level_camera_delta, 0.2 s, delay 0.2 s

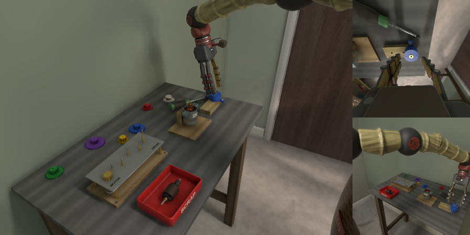R 145 469 947, 26 95 -17, 53 0 85, 64. Camera 550, -2 55 84, 100 3 0

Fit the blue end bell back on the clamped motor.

R501531500
